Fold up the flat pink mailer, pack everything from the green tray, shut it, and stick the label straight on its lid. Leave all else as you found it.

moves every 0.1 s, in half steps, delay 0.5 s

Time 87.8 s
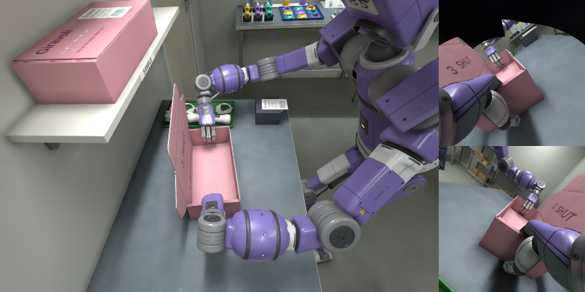C546 R482674432501599483508483402029t515525624i521569625m504569625r487570622e546628482 L488676341498599517508517402029t515475624i521431625m504431625r487430622e559638311

R506440517499516498500t500494500i500505500m500505500r500505500 L500462500m500498500
R511440532501530496500t501497500i500502500m500502500r500502500 L499462498t500503500i500497500m500497500r500497500
R520440552504548492500t501494500i500506500m500506500r500506500e550474572 L501460497502498499500t500503500m500497500
R525440574507566489500t500498500i500502500m500502500r500502500 L503458497502494499500i500497500m500497500r500497500
R525442586507574489500t500494500i500506500m500506500r500506500 L507458496502490499500t500503500i500497500m500497500r500497500
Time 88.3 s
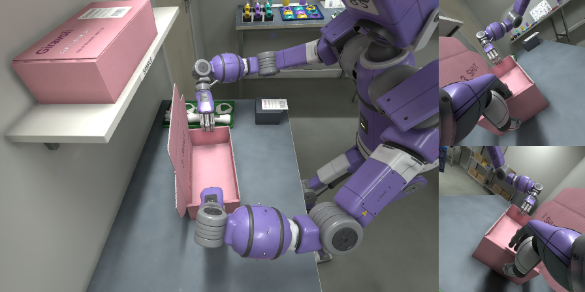C546 R482658433502599483507483402040t515520624i521575625m504575625r487575622e545624485 L489665341498598517508517402036t515479624i521428625m504428625r487427622e558636309

R520446595505574490500t500498500i500502500m500502500r500502500 L510458492502484499500
R505454608506572492500t500496500i500504500m500504500r500504500 L513456489504472499500t500504500i500497500m500497500r500497500
R494466618506568494500 L518454485506462498500
R486474625509566495500 L521452482508456497500t500504500i500497500m500497500r500497500
R481482625509560497500 L523454480509452497500
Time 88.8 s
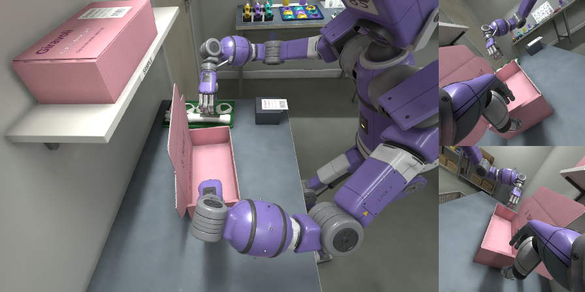C546 R486642446501599486467488406051t515514624i521580625m504580625r487581622e558616503 L489655340498598518510518402044t515482624i521424625m504424625r487423622e558634307

R476482627508560497500 L523454480509450497500t500503500i500497500m500497500r500497500
R477484624508558497500 L523456482508450497500
R476482627509558497500 L525454481508450497500t500503500i500497500m500497500r500497500
R477484620510554499500 L524456483508454497500
R485490575506536500500 L515472489506470498500
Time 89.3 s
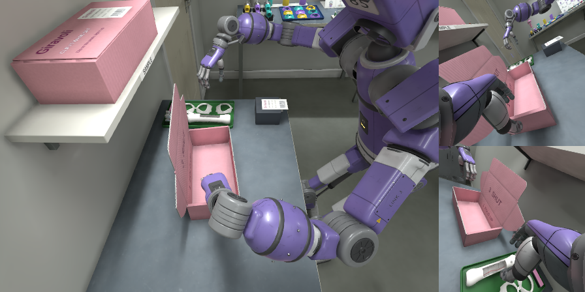C546 R486633476500600493418496443059t515510624i521584625m504584625r487585622e573604515 L493643337493598521539522411052t515487624i521420625m504420625r487419622e567637301

R494498525
hold
R499502498 L498500501
R498504494501504502500
R488520472498530511500
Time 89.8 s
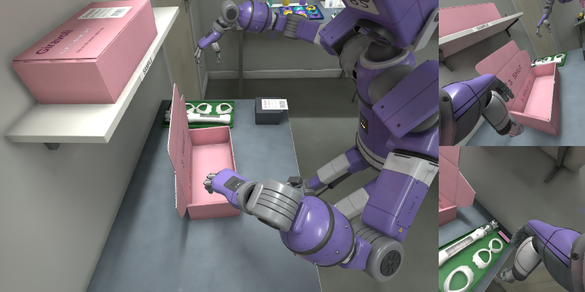C546 R480628507500600499401500490059t515510624i521584625m504584625r487585622e575600517 L499631332485596523573526437059t514490624i521416625m504416625r487416622e577639296

R479538444495556523500
R473546427495570529500e499522496
R472546423494572532500e475546481
R469544426493572534500
R469548426493574534500
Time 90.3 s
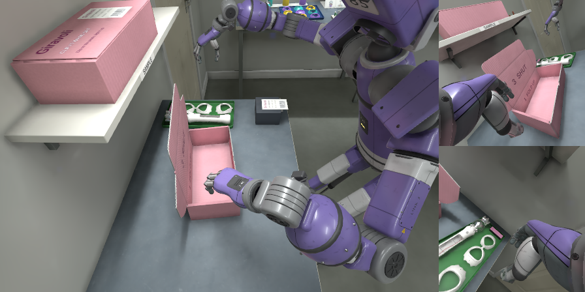C546 R479629508498600500400498496059t515510624i521584625m504584625r487585622e576601517 L499631332485596523575526439060t514491624i521416625m504416625r487415622e577639296

R469546426492574532500
R470546424492574532500
R470546424494574532500
R468548424494574532500
R468550424494576532500e422544351
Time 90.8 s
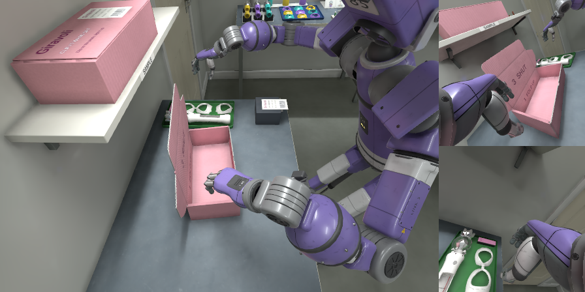C546 R471640490473596504420475554060t515510624i521584625m504584625r487585622e568615510 L499630332485596523575526439060t514491624i521416625m504416625r487415622e577639296

R470546426495572529500
R482526453498544518500
hold
R501502502
hold
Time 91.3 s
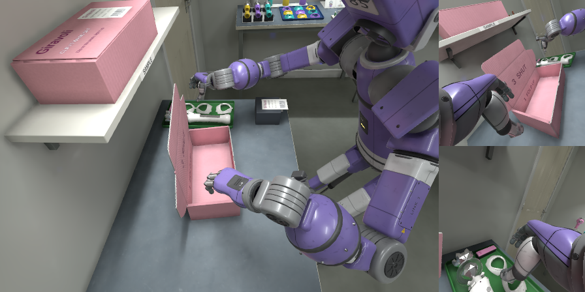C546 R462652471454586522479465591060t515510624i521584625m504584625r487585622e547635477 L499631332485596523575526439060t514491624i521416625m504416625r487415622e577639296

hold
hold
R507538502
R514572504
R514580504
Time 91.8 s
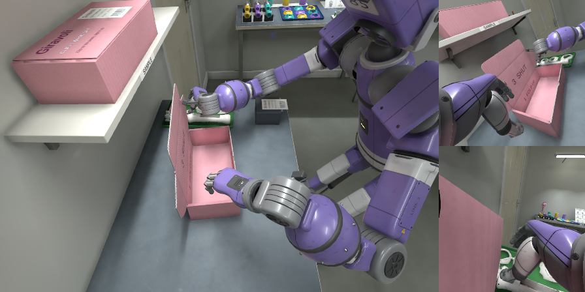C546 R459656464452581533507466594060t515510624i521584625m504584625r487585622e542636465 L499630332485596523574526439060t514491624i521416625m504416625r487415622e577639296

R507564502
R503554501
R500546500
R500528500
R500514500
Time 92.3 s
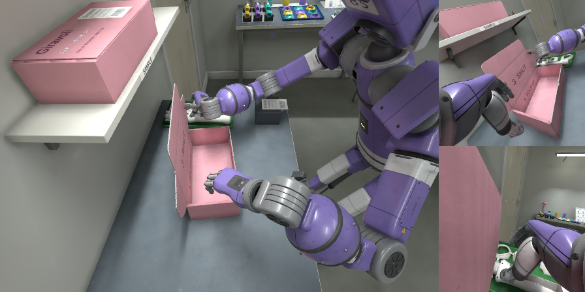C546 R461666464452581533507466594060t515510624i521584625m504584625r487585622e546640464 L499631332485596523575526439060t514491624i521416625m504416625r487415622e577639296

Rt498497500
hold
Rt497499500i500497500m500497500r500497500
Rt498500500i500494500m500495500r500495500
Rt498500501
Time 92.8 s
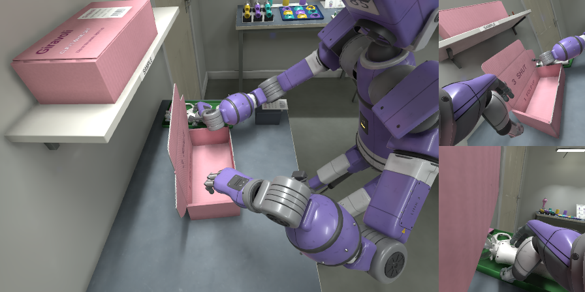C546 R462676464452581533507466594057t517512624i521584625m504584625r487585622e547643462 L499630332485596523574526439060t514491624i521416625m504416625r487415622e577639296

Ri500500501m500495500r500495500
Ri500503500m500495500r500495500
Rm500495500r500495500
Rm500495500r500495500
Rm500495500r500495500
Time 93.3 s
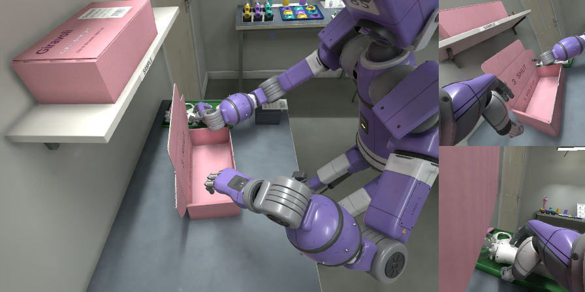C546 R461676463452581532507467594052t517513624i521580625m504580625r487581622e547643462 L499631332485596523575526439060t514491624i521416625m504416625r487415622e577639296

Rm500495500r500495500
Rt498499500m500495500r500495500
Rm500495500r500495500
Rt498501500i500499500m500499500r500501500
Rt498508499i500495500m500498499
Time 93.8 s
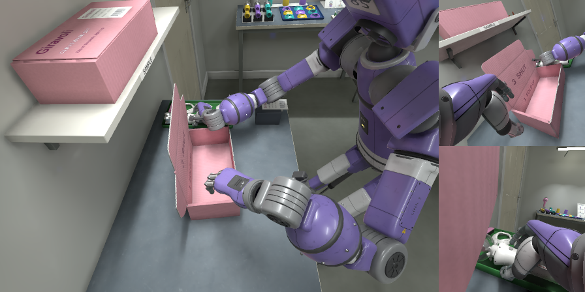C546 R461676463452581532507467594049t517514624i521582625m504574625r487573622e547643462 L499631332485596523574526439060t514491624i521416625m504416625r487415622e577639296

R499510504t499516498i500491500m501496498
Rt500525496i499487499m501493498
Rt500525496
hold
Rt500523495m500492497
hold
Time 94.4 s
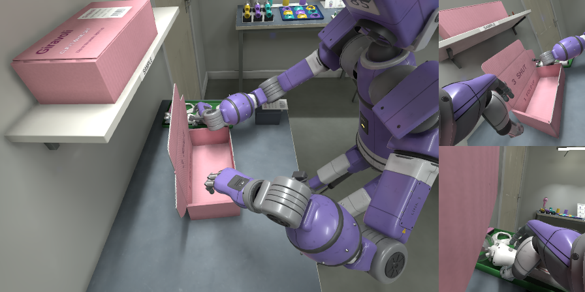C546 R461676463452581532507467594046t517514624i521580625m504571626r487571622e547643462 L499631332485596523575526439060t514491624i521416625m504416625r487415622e577639296

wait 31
R499504509
R499490509e492490507
R501468510
R508434512t500527494i500489498m500487497r500498500
R516416509t500522495i500488498m501486497r500495500
R515438507m501485497r500495500
Rm501485496
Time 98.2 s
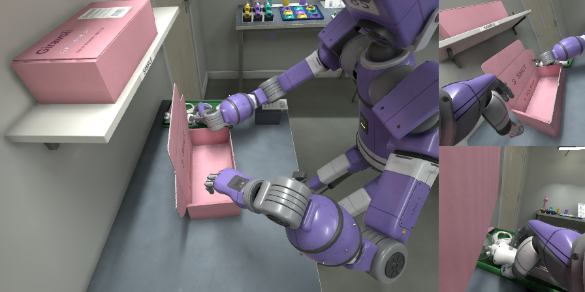C546 R461676463452582532506467594041t517517624i520574625m504572625r487571622e547642463 L499631332485596523575526439060t514491624i521416625m504416625r487415622e577639296

R500498500t500524494
Ri500491498r501496499
R503498508500498500500
R512492547500478500500
R524484589500458500500e574484636
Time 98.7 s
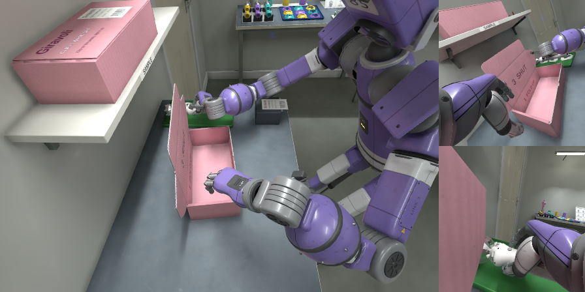C546 R464662465452581533507466594036t517520624i521572625m504571626r487567622e547640468 L499630332485596523574526439060t514491624i521416625m504416625r487415622e577639296

R533476616501446502500e600460664
R534474613500444500500e610436657
R532474601500444500500e611410640
R535474590500442500500
R541472564501442502500
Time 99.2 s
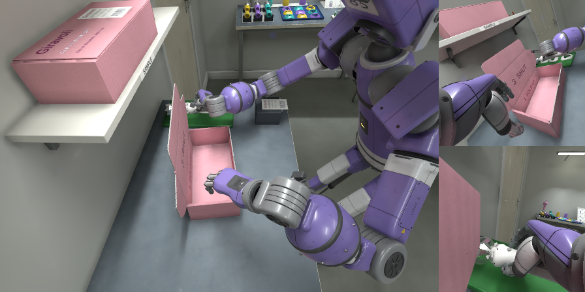C546 R465661471449582528497466594036t517520624i521571625m503570626r488566622e554639481 L499631332486596523575526439060t514491624i521416625m504416625r487415622e577639296

R548472534501444502500
R552472503500444500500
R553470482500442500500
R552474459499442498500
R548478442499446498500
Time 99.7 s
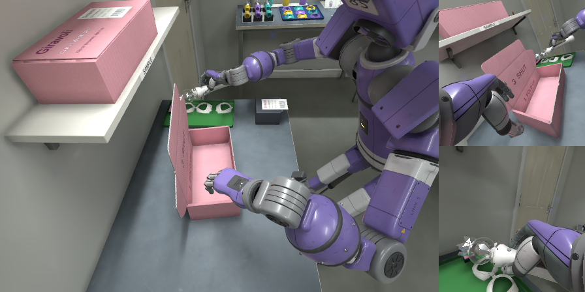C546 R474655496442581500452466581036t517520624i521571625m503570626r488566622e582614515 L499631332485596523574526439060t514491624i521416625m504416625r487415622e577639296

R536482414499450498500
R521488389497456499500
R508490381498462501500
R502492383500466500500
R499494392500474500500
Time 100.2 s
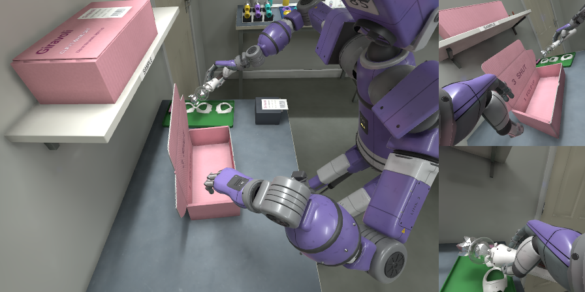C546 R487648492449581472419465547036t517520624i521571625m503570626r488566622e591580521 L499631332485596523575526439060t514491624i521416625m504416625r487415622e577639296

R497496404498480501500t501525493i500492498m501487495r500498500e493624492
R494496409498482501500e479610482
R490496391501482502500e457612466
R487500374500484500500r500499500e438620447
R483502369500488500500e425616428
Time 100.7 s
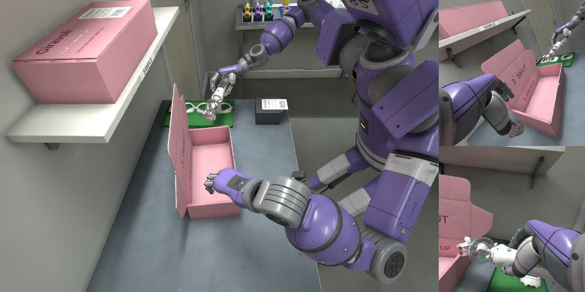C546 R492645462463582456407466515036t517520624i521571625m503570626r488566622e589592521 L499631332485596523575526439060t514491624i521416625m504416625r487415622e577639296

R481502365500492500500e418604414
R480502365501492502500e418588403
R480502367501492502500e423570397
R479504370500492500500e428556394
R479506376498494501500e437542395
